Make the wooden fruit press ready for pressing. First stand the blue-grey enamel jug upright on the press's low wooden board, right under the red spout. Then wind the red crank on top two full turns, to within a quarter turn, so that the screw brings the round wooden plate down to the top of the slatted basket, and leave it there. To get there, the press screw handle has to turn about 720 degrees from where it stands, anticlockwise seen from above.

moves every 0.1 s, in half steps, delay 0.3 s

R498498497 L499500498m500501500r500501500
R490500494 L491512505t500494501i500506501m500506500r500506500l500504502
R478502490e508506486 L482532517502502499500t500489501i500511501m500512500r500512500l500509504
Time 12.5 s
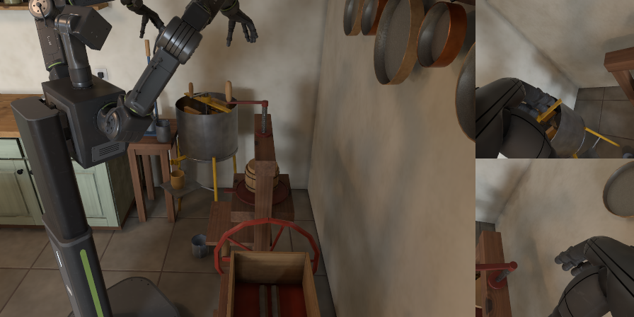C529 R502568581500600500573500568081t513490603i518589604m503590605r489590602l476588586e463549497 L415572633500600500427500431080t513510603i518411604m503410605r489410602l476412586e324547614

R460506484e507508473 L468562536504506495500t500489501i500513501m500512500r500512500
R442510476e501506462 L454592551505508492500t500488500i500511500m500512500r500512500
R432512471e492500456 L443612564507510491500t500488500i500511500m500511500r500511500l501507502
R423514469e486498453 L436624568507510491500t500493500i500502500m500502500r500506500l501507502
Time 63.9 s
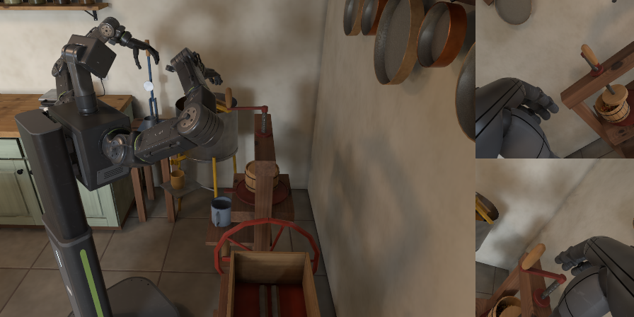C529 R473608571508595530548470582081t513489603i518589604m504590605r490590602l477586587e477596469 L405603638525597498404524489061t512497605i518424606m503424605r489423602l477423591e314613645

hold
hold
hold
hold
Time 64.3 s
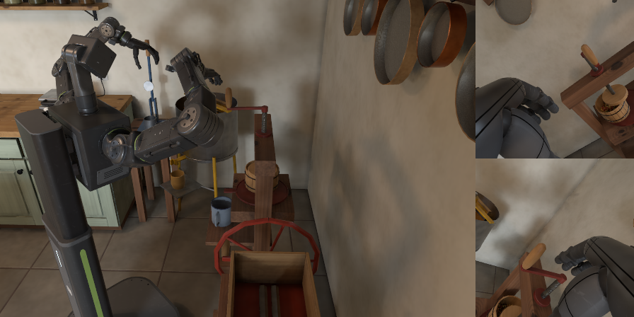C529 R472608571508595530548470582081t513489603i518589604m504590605r490590602l477586587e477596468 L405603638525597498404524489061t512497605i518424606m503424605r489423602l477423591e314613645

hold
hold
hold
hold
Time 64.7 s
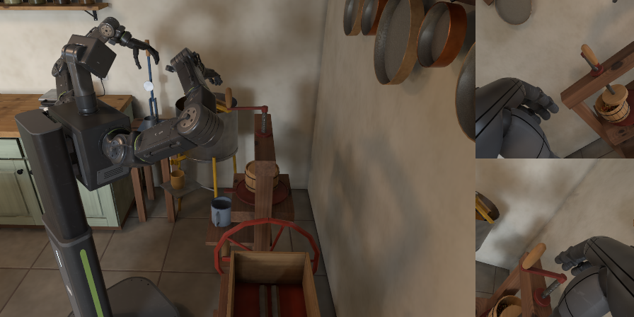C529 R472608571508595530548470582081t513489603i518589604m504590605r490590602l477586587e477596468 L405603638525597498404524489061t512497605i518424606m503424605r489423602l477423591e314613645

done
